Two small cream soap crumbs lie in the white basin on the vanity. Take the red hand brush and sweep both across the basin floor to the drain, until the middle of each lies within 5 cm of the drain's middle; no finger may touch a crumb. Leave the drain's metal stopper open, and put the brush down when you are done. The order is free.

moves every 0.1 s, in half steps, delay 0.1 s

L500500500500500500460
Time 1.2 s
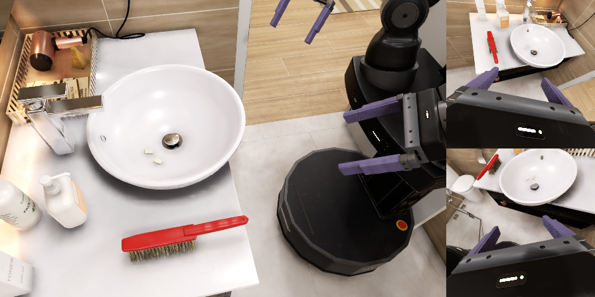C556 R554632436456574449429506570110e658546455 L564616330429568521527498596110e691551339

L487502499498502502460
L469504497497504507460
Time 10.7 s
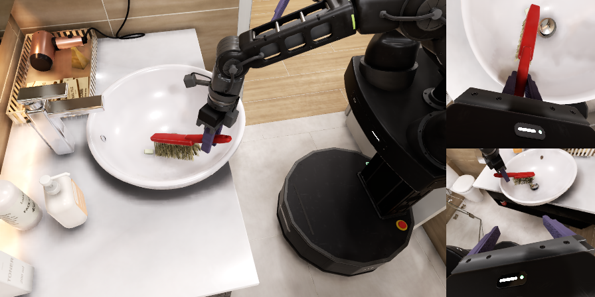C556 R553632436456574449429506570110e658546455 L498665361480597487550521584022e592572370

L439470462490520512500
L437482462490520512500
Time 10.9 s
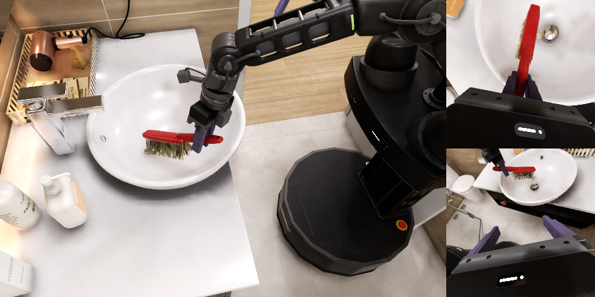C556 R553632436456574449429506570110e658546455 L491661357476596486556526579022e590573368

L446492469492518512500
L464502477494512509500
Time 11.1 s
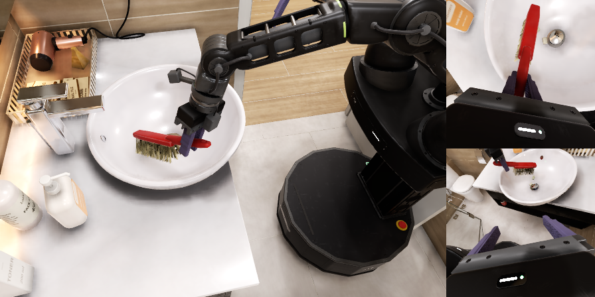C556 R553632436456574449429506570110e658546455 L484660353471594484560531573022e587576366

L481504488
hold
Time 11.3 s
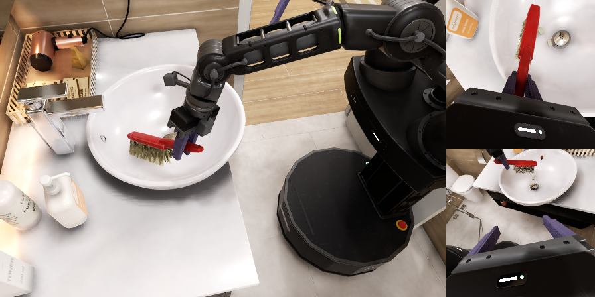C556 R553632436456574449429506570110e658546455 L481661351469593483562534570022e585578364

L500498498
hold
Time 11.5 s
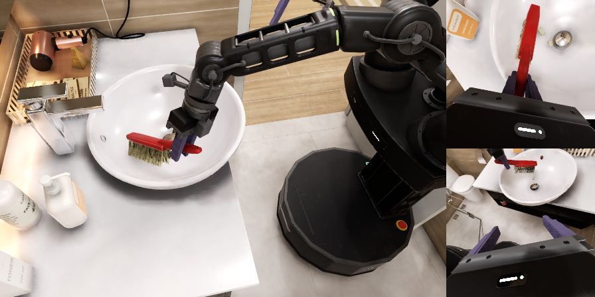C556 R553632436456574449429506570110e658546455 L480661351468593483562534570022e585579364

hold
hold
L497492497500506500500
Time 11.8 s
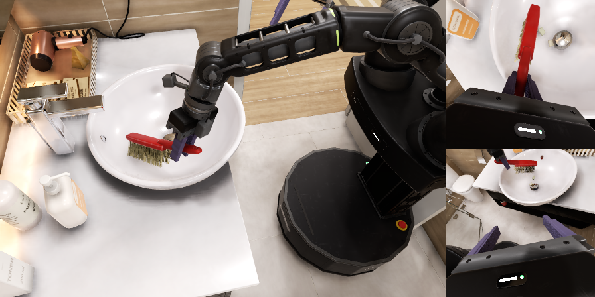C556 R553632436456574449429506570110e658546455 L480661350468593483562534570022e585579364

L492490491498510498500
L492492490498510498500
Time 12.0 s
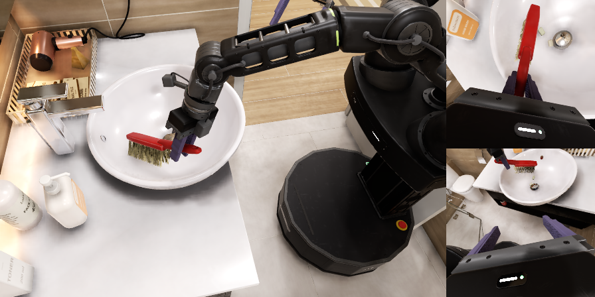C556 R553632436456574449429506570110e658546455 L480661350468593483564534569022e584580364

L492494491498508500500
L497506495
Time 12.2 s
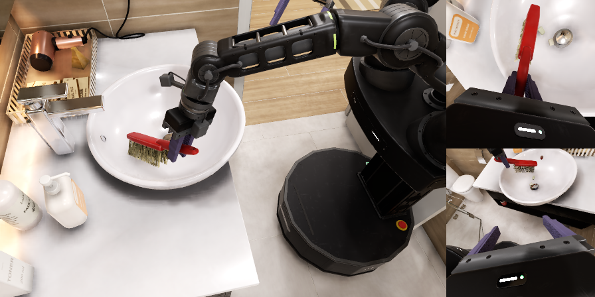C556 R553632436456574449429506570110e658546455 L479660349469594483567534566022e583581362

L499520496500502502500
L500526498
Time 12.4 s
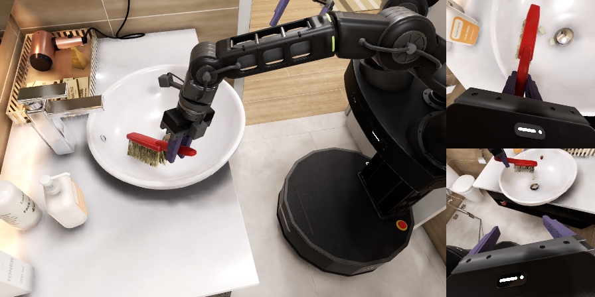C556 R553632436456574449429506570110e658546455 L478661349469594483568534565022e583582362

L502524502
L510520510
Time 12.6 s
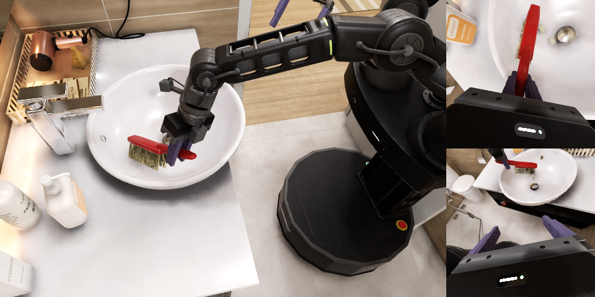C556 R553632436456574449429506570110e658546455 L478664348469594483568534564022e582583362

L516516519
L521512522504502501500
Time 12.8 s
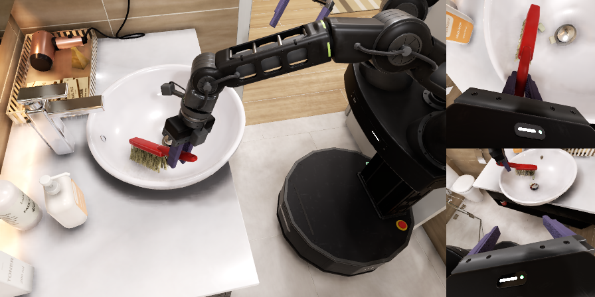C556 R553632436456574449429506570110e658546455 L479667349469593483568534564022e582583363

L523510522507502496500
L519510521509500494500
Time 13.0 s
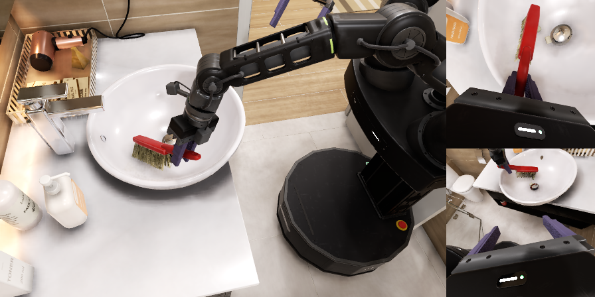C556 R553632436456574449429506570110e658546455 L481669352468594485569534564022e584581364

L516508519510498492500
L518508517512500491500
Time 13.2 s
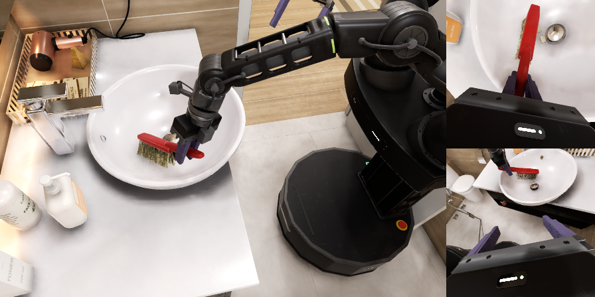C556 R553632436456574449429506570110e658546455 L483670354470595488570530565022e584580364

L518508517512500491500
L516502515510500492500
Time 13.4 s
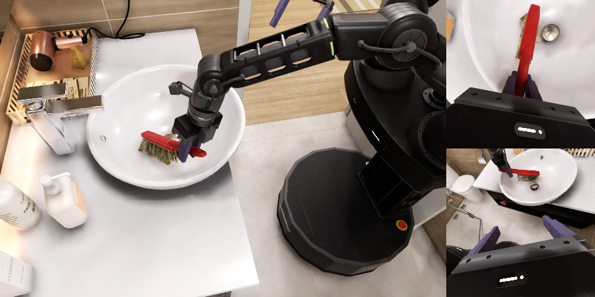C556 R553632436456574449429506570110e658546455 L484671356474596492571525566022e583581362

L511500512509500494500
L508498507507500496500
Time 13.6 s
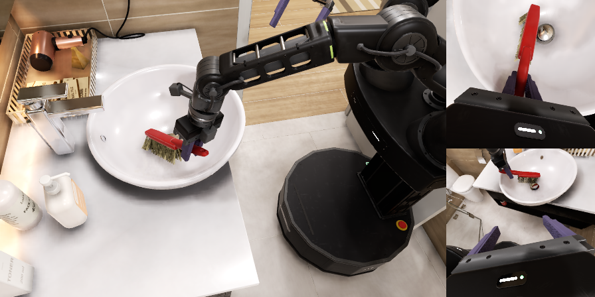C556 R553632436456574449429506570110e658546455 L486672358477597496571520567022e583581361

hold
L500488498498500502500
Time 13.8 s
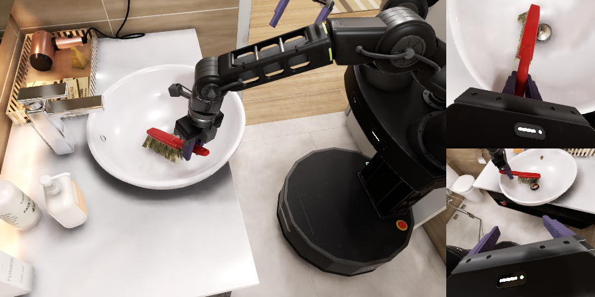C556 R553632436456574449429506570110e658546455 L487672359479598498571517568022e583582360

L498482492495500505500
L498472492495502505500
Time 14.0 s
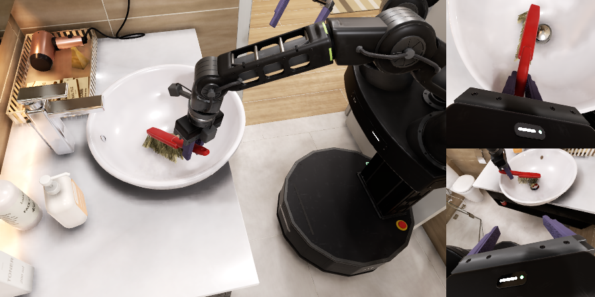C556 R553632436456574449429506570110e658546455 L486671359478598497571518568022e583581361

L500462492495500505500
L510444492497496507500
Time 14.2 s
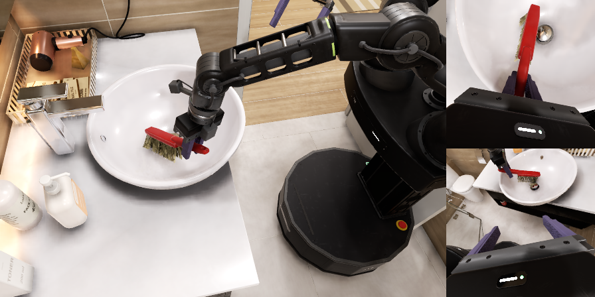C556 R553632436456574449429506570110e658546455 L486669358477597495571520567022e584580361

L522426489504490507500
L531414473508480509500
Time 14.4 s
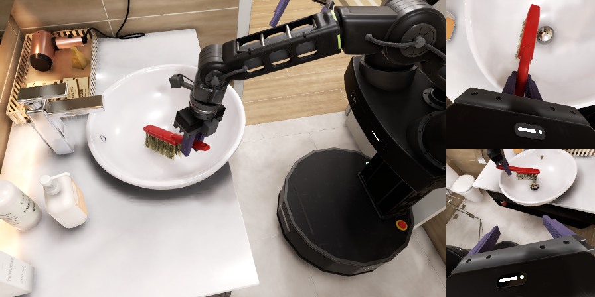C556 R553632436456574449429506570110e658546455 L486665357476597493570522567022e586576362

L534416456512472510500
L531430444513470512500
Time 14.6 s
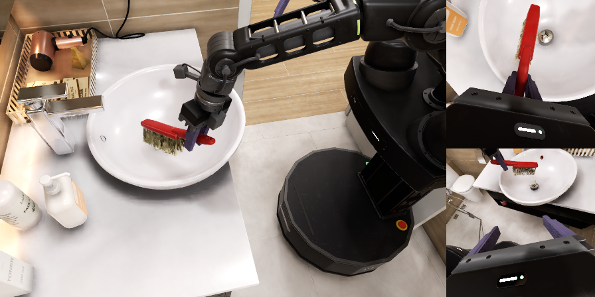C556 R553632436456574449429506570110e658546455 L490654355472596494564523573022e591568361

L527444437513468514500
L524458431513468514500
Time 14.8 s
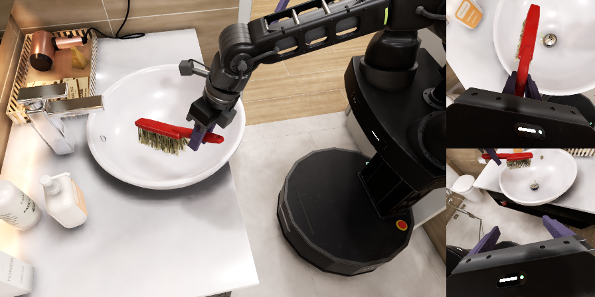C556 R553632436456574449429506570110e658546455 L493646348468595495554522581022e597562358

L523470428513468512500
L521484428513468512500
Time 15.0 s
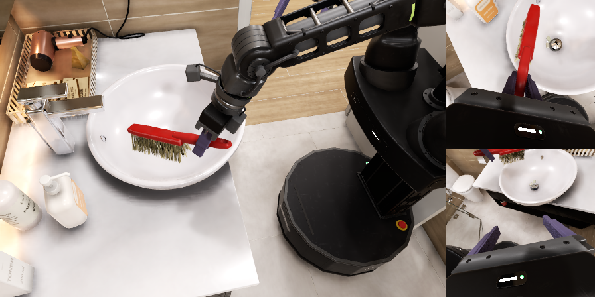C556 R553632436456574449429506570110e658546455 L496642341464593495542520589022e602557355

L519494426513466514500
L519508426513468514500
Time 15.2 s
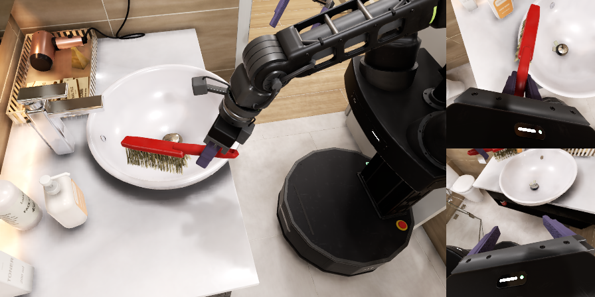C556 R553632436456574449429506570110e658546455 L498640333461592495529517594022e605554352

L517522429513468512500
L514538432511468512500
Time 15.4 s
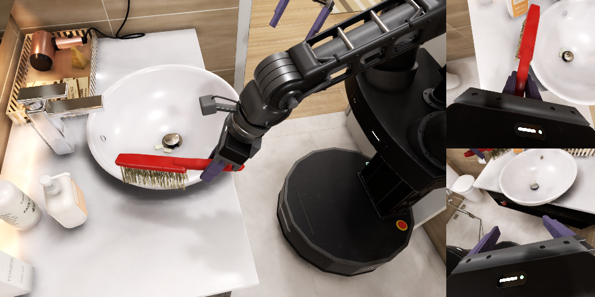C556 R553632436456574449429506570110e658546455 L500641325457590495516513598022e607553349

L511554438511468514500
L511570448513468514500
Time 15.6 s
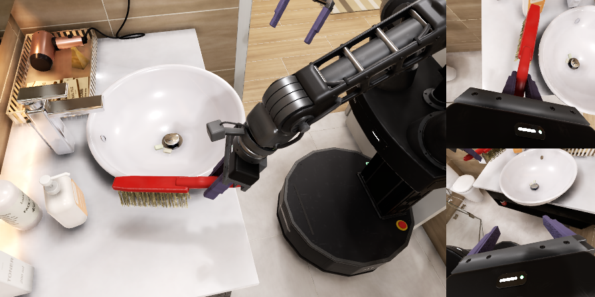C556 R553632436456574449429506570110e658546455 L501646317454589493503510600022e607553347

L510580459511472512500
L506576472506480509500
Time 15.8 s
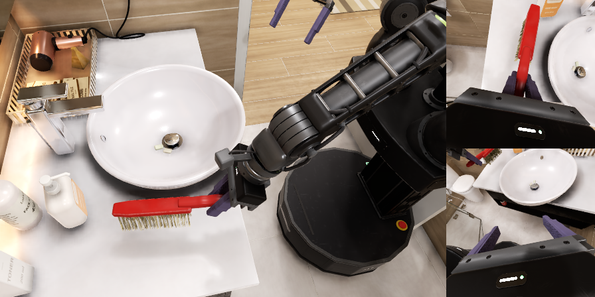C556 R553632436456574449429506570110e658546455 L502651312452587492493506600022e605554344

L505564485504488507500
L503546495
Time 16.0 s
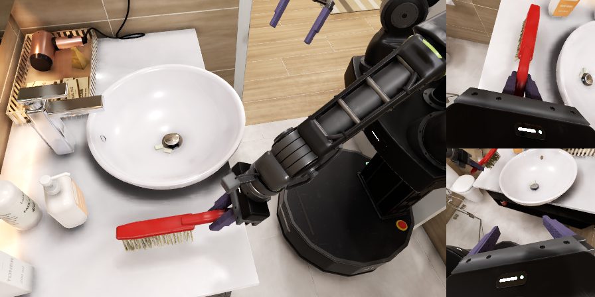C556 R553632436456574449429506570110e658546455 L503663307449586489481501598022e602556341

L502532500500500502500
L502524500
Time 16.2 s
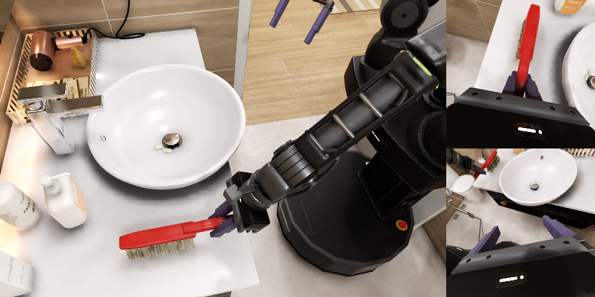C556 R553632436456574449429506570110e658546455 L503669307448585489479500598022e600558339

L502516502
L502506500
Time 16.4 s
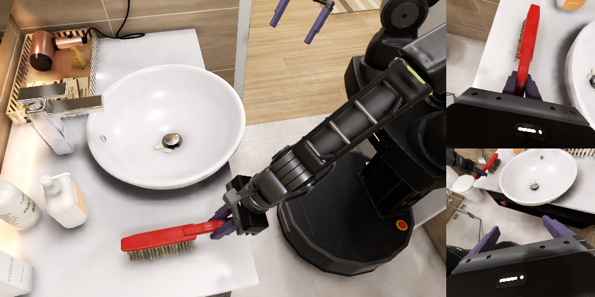C556 R553632436456574449429506570110e658546455 L503672307449585489479500598022e599560338

hold
hold
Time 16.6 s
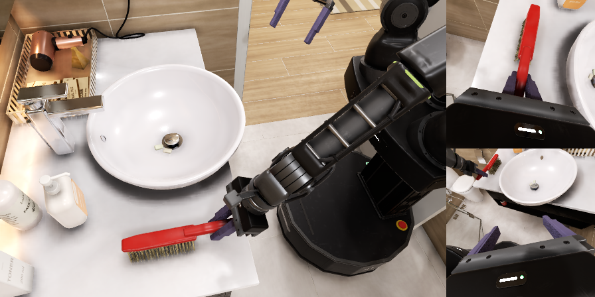C556 R553632436456574449429506570110e658546455 L503673306448585489479500598022e598560337

L502500502500500500540
L502500502500500500540
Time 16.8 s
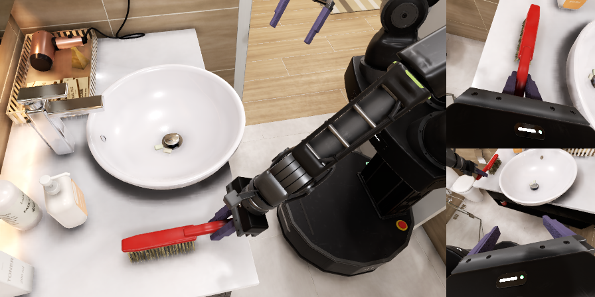C556 R553632436456574449429506570110e658546455 L503673306448585489479500598022e598560337

L502500500500500500540
L502500500500500500540
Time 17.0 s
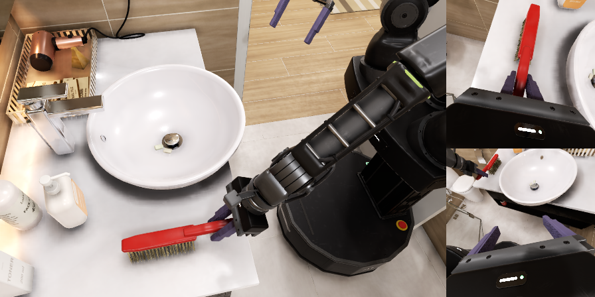C556 R553632436456574449429506570110e658546455 L503673307448585489479500598031e598560337

L502498500500500500537
hold
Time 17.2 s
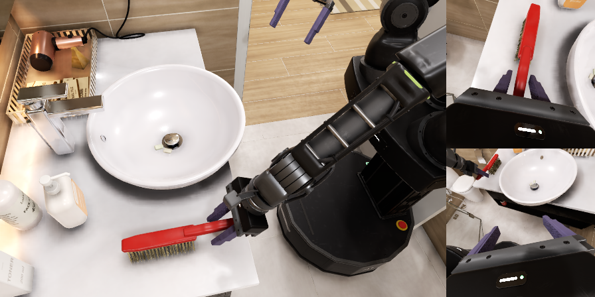C556 R553632436456574449429506570110e658546455 L503673306448585489479500598044e598560337

hold
hold
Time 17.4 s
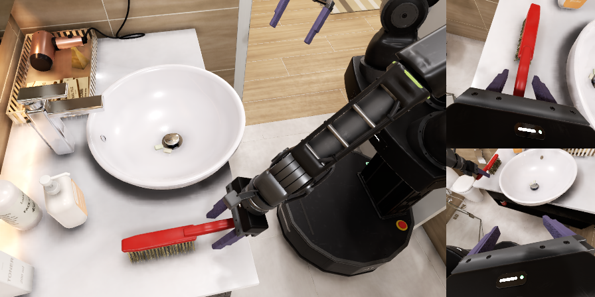C556 R553632436456574449429506570110e658546455 L503673306449585489479500598067e598560337

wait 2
L502496502
L511480502
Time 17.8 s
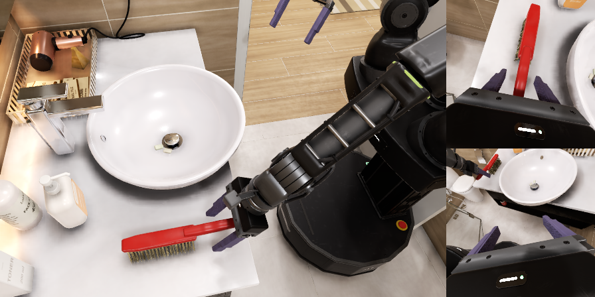C556 R553632436456574449429506570110e658546455 L503673306448585489479500598072e598560337

L521460504
L532436507
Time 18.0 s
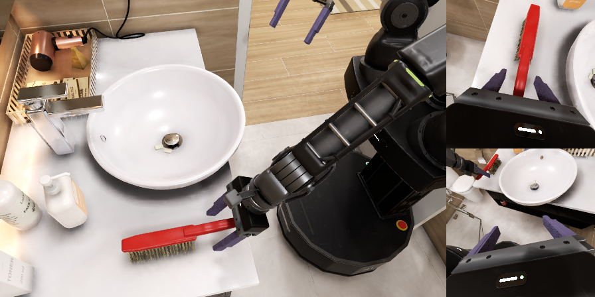C556 R553632436456574449429506570110e658546455 L504671307448585489479500598072e599559338

L539420510e561454518
L543416509
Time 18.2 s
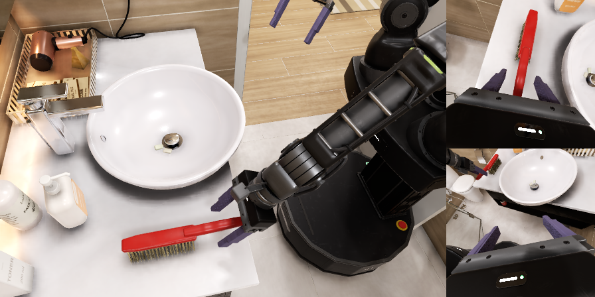C556 R553632436456574449429506570110e658546455 L507665307448585489479500598072e604555340

L540420506
L532438505e545476529
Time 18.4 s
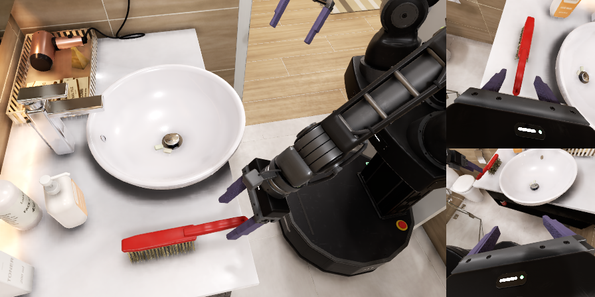C556 R553632436456574449429506570110e658546455 L512655308448585489479500598072e612549341

L521458504
L511478502
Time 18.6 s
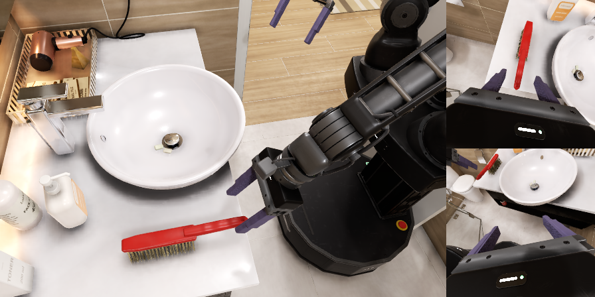C556 R553632436456574449429506570110e658546455 L515648309448585489479500598072e618546344

hold
hold
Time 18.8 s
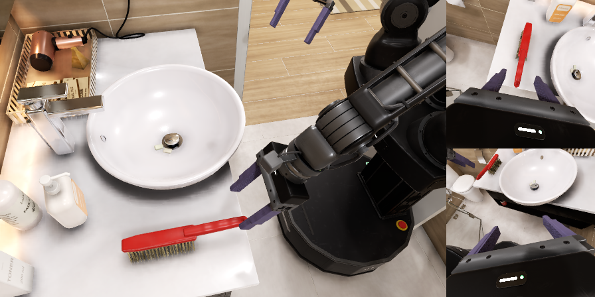C556 R553632436456574449429506570110e658546455 L516645309448585489479500598072e620546345

hold
hold
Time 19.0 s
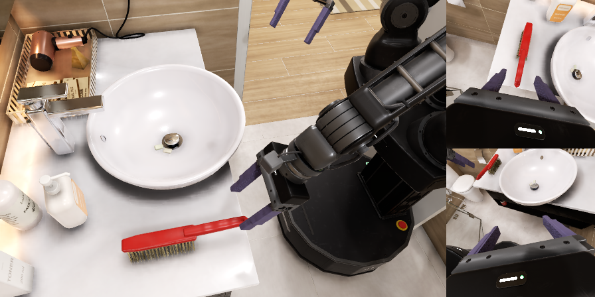C556 R553632436456574449429506570110e658546455 L516645309448585489479500598072e619546345

hold
hold
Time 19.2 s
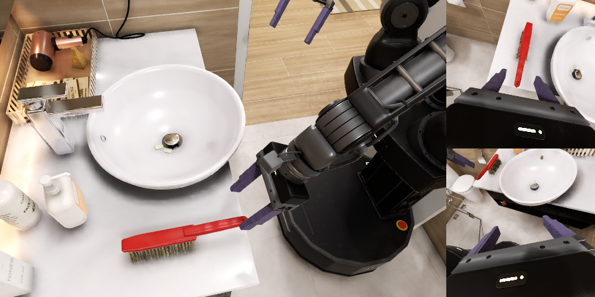C556 R553632436456574449429506570110e658546455 L516645309448585489479500598072e619546345

hold
hold
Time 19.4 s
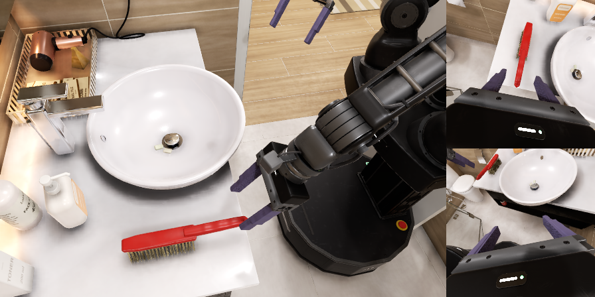C556 R553632436456574449429506570110e658546455 L516645309448585489479500598072e619546345

hold
hold
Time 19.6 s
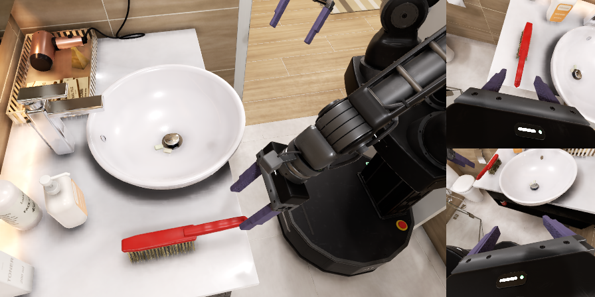C556 R553632436456574449429506570110e658546455 L516645309448585489479500598072e619546345

done
